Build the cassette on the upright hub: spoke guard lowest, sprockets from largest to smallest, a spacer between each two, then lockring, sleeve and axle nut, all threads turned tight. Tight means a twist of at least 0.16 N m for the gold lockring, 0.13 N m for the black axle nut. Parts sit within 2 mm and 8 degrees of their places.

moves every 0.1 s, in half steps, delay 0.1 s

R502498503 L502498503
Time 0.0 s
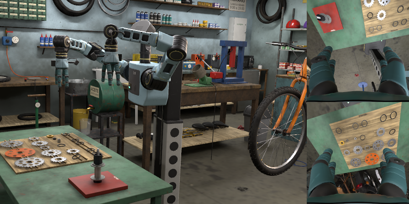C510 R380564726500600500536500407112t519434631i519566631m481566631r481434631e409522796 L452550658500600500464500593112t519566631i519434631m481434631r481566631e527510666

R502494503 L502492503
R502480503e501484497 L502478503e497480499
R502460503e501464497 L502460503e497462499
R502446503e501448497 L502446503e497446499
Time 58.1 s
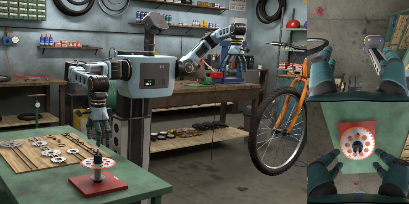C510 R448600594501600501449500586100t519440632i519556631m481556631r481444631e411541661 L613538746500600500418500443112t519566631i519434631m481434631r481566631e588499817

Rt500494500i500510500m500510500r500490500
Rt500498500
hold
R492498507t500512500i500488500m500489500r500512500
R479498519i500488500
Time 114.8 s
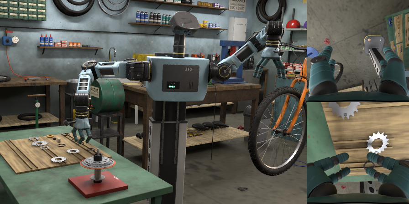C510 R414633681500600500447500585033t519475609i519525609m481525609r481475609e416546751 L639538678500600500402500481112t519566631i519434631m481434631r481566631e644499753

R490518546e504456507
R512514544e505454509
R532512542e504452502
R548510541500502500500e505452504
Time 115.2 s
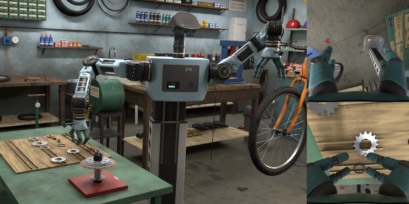C510 R412636689500600500447500585033t519475609i519525609m481525609r481475609e417538752 L638538678500600500402500481112t519566631i519434631m481434631r481566631e644499753

R557508541e503452498
R554508536e501458490
R547508528e497462483
R531506517e496478486
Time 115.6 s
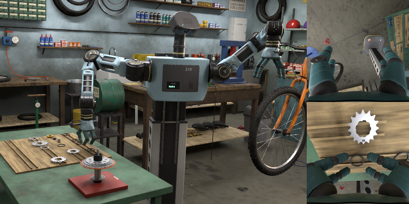C510 R421638695499600500448499585033t519475609i519525609m481525609r481475609e417531751 L639538678500600500402500481112t519566631i519434631m481434631r481566631e644499753

Re497488490
hold
hold
R501500502
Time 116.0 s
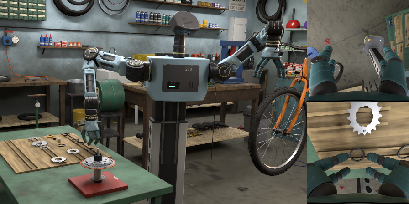C510 R424638696500600500448499585033t519475609i519525609m481525609r481475609e417530750 L639538678500600500402500481112t519566631i519434631m481434631r481566631e645498753

hold
R501506502
R502518499500502500500e488498472
R502530499e482498462
R502536499499502498500
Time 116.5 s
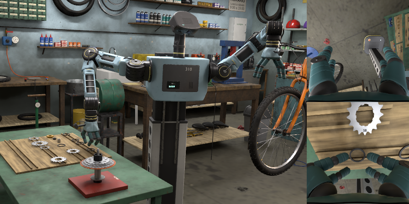C510 R424642696500600501449499586033t519475609i519525609m481525609r481475609e415529747 L639538678500600500402500481112t519566631i519434631m481434631r481566631e645499753

R500534500499502498500
R500528500
R501518502
R501510502
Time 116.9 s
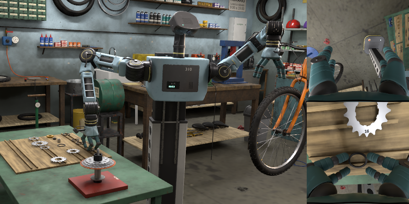C510 R424646696501600500449500586033t519475609i519525609m481525609r481475609e413531743 L639538678500600500402500481112t519566631i519434631m481434631r481566631e644498753

hold
hold
Rt500505500i500495500m500495500r500505500
hold
Rt500505500i500495500m500495500r500505500
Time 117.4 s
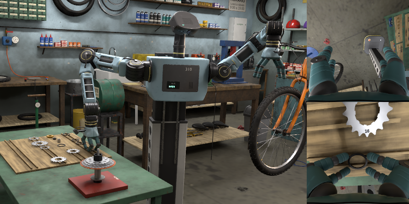C510 R424646696501600500449500586026t519479609i519522609m481522609r481478609e413532743 L639538678500600500402500481112t519566631i519434631m481434631r481566631e644498753

Rt500505500i500495500m500495500r500505500
Rt500505500i500495500m500495500r500505500
Rt500505500i500495500m500495500r500505500
Rt500501499i500499499m500499499r500501499
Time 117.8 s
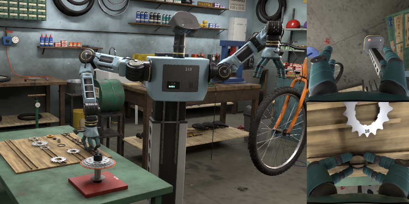C510 R424646696501600500449500586019t519483610i519518610m481518610r481483610e413532743 L639538678500600500402500481112t519566631i519434631m481434631r481566631e644498753

Rt500502497i500496497m500496497r500503497
Rt500503497i500495496m500494496r500505496
Rm500495497
hold
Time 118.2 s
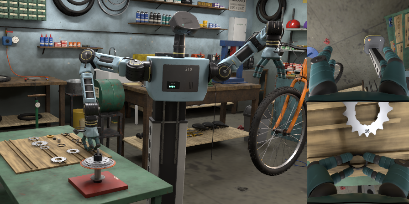C510 R424646696501600500449500586019t519483609i519518609m481518610r481483609e413532743 L639538678500600500402500481112t519566631i519434631m481434631r481566631e644498753

Rt500503499i500496498m500496498r500503498
R500496500
R500492500
R500486500
R501482502
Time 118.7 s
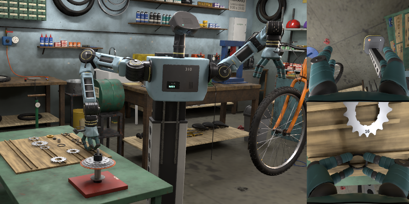C510 R424645696501600500449500586019t519483609i519518609m481518610r481483609e414531743 L639538678500600500402500481112t519566631i519434631m481434631r481566631e644498753

R501476502
R501472502
R500474500
hold
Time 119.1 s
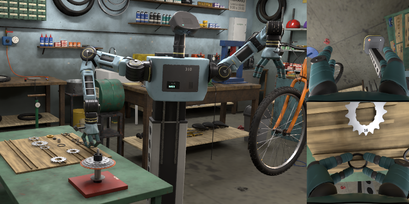C510 R424641696501600500449500586019t519483609i519518609m481518610r481483609e415528745 L639538678500600500402500481112t519566631i519434631m481434631r481566631e644498753

hold
hold
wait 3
R500502500
hold
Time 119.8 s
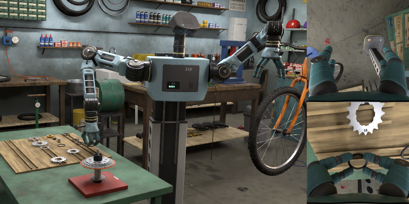C510 R424640696501600500449500586019t519483609i519518609m481518610r481483609e415528746 L639538678500600500402500481112t519566631i519434631m481434631r481566631e644498753

hold
hold
R504490484
R509482464e494510490
R515470440e489514481
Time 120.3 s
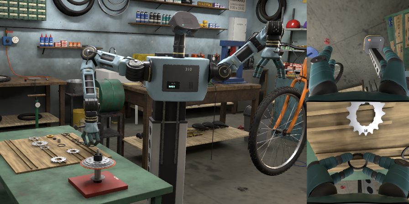C510 R424640695501600500449500586019t519483609i519518609m481518610r481483609e415528745 L639538678500600500402500481112t519566631i519434631m481434631r481566631e644498753

R518462422e485522471
R523452402502500499500e479526457
R527444389e476530444
R529440380501500497500e477532425
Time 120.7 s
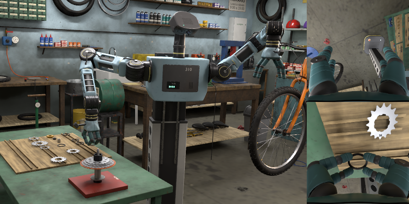C510 R427633681501600501449500586019t519483609i519518609m481518610r481483609e412533738 L639538678500600500402500481112t519566631i519434631m481434631r481566631e644499753

R530438378501500497500m500496497e478534420
R530438378501500497500t500503498i500495497r500504498e483534412
R531438377m500496497
R531438377501500497500
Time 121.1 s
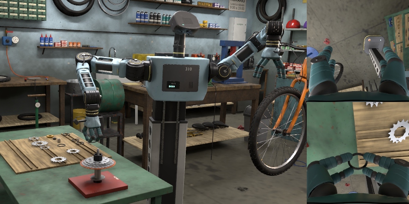C510 R432623661502600502450500586019t519482610i519518609m481517609r481483609e408538724 L639538678500600500402500481112t519566631i519434631m481434631r481566631e645499753

R531438377m500496498
R531438377
R531440377499500498500
R532446374501500497500
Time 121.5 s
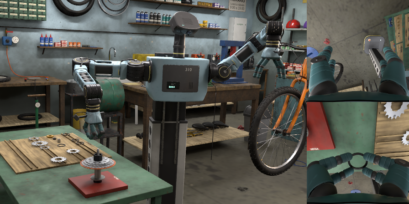C510 R437613640504600503449499586019t519482610i519518609m481517609r481483609e409542706 L639538678500600500402500481112t519566631i519434631m481434631r481566631e644499753

R531456372
R533470371
R531482372e558512382
R530490382499500498500e564508392
